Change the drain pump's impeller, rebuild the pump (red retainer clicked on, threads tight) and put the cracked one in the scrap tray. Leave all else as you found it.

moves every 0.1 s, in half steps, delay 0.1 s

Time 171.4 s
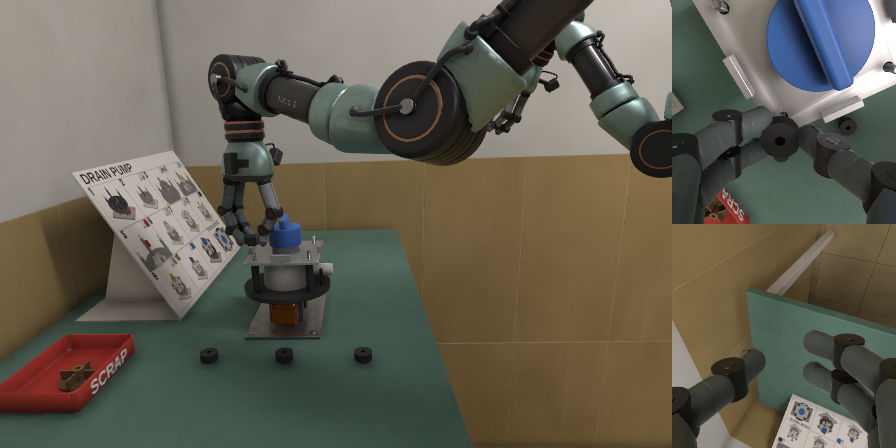C514 R586509508463584540504544410024t500479645i512520646m488520646e642520446 L464546421500600499585500447016t500517645i512484647m488483646e524502371

L503498499
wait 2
L504504498
L506510499
L506510499
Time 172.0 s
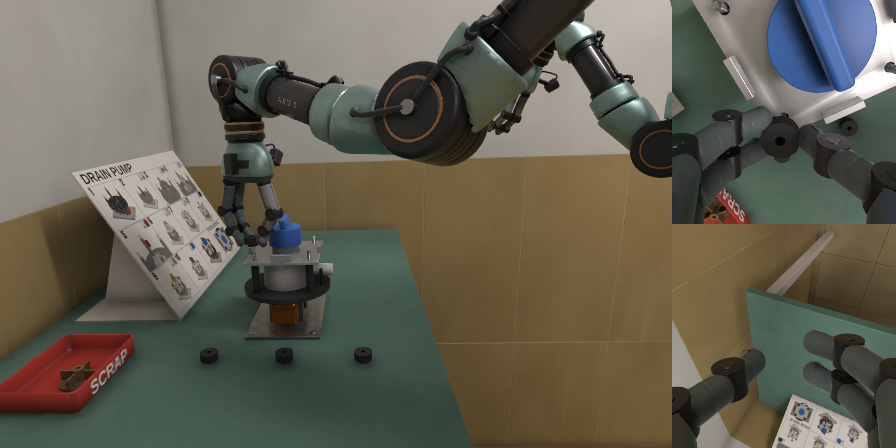C514 R586509508463584540504544410024t500479645i512520646m488520646e642520446 L464547421500600500585500447016t500517645i512484647m488483646e525502371

L503508499502504501500
L501506498502514501500
L501506498500526500500
L501506498500540500500
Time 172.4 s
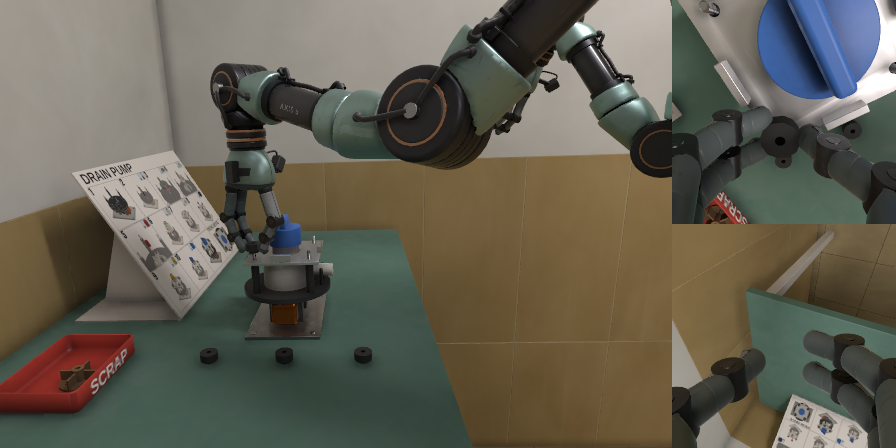C514 R586509508463584540504544410024t500479645i512520646m488520646e642520446 L465549421500600500582500443016t500517645i512484647m488483646e525503371

L503506499500550500500
L502506497500552500500
L502502497500548500500
L501500498499528502500
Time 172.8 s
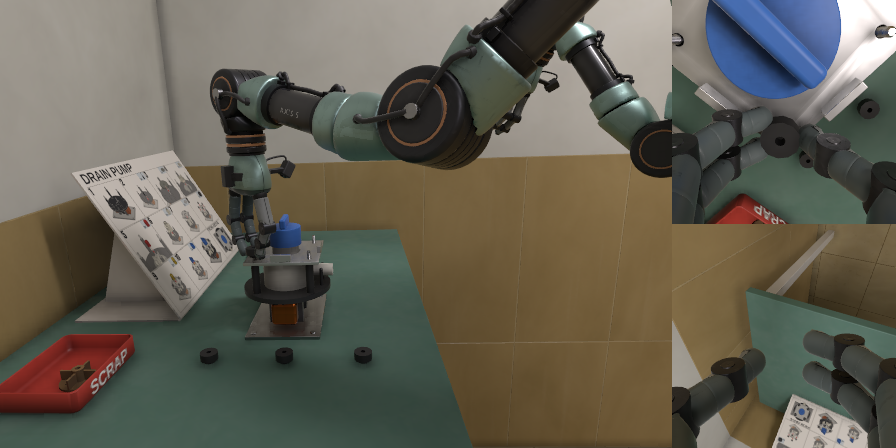C514 R586509508463584540504544410024t500479645i512520646m488520646e642520446 L464551421500600500557500418016t500517645i512484647m488483646e525503371

L503498499
hold
hold
hold
hold
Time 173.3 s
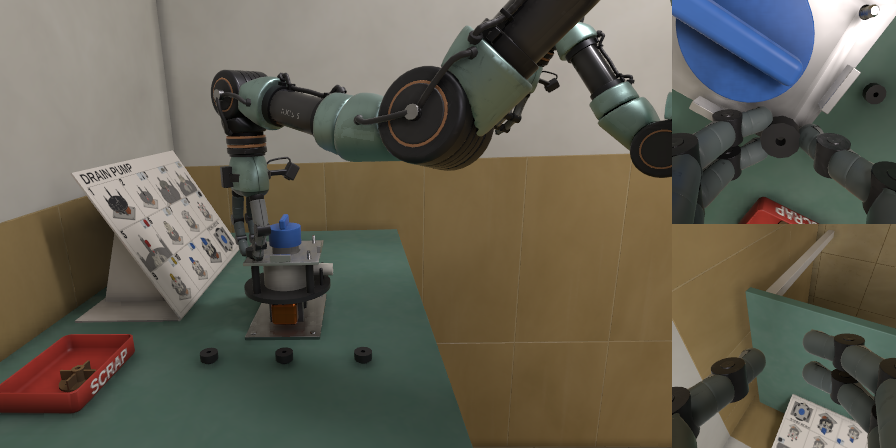C514 R586509508463584540504544410024t500479645i512520646m488520646e642520446 L464551421499600500547500412016t500517645i512484647m488483646e526503371

hold
L504498500
Li500509496m500510496
hold
Lt500487495i500510496m500511496
Lt500485494i500511496m500512496
Lt500492497i500506498m500506498
Lt500501500i500500501m500500501
Lt500502500i500498500m500498500
Lt500503500i500497500m500497500
Lt500503500i500496500m500497500
Li500497500m500498500
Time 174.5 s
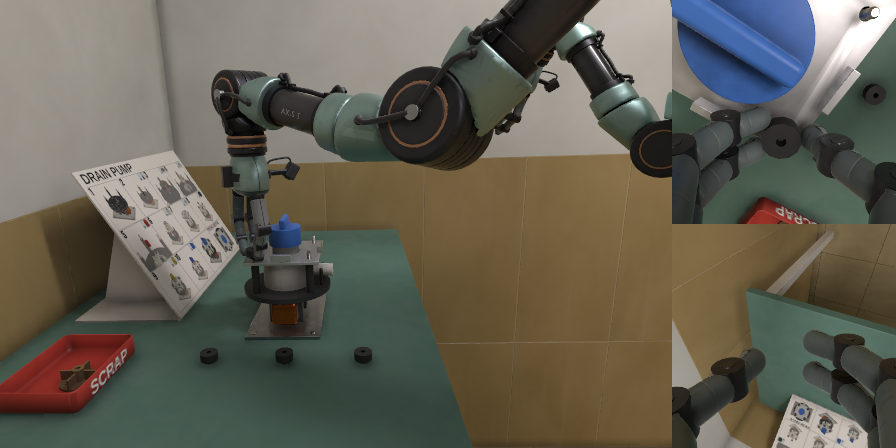C514 R586509508463584540504544410024t500479645i512520646m488520646e642520446 L465551421499600500547500412021t500520646i512483647m488481647e526503371

Lm500498500
hold
L501494498t500501500i500499500m500501500
L501488498m500501500
L501480498i500499500
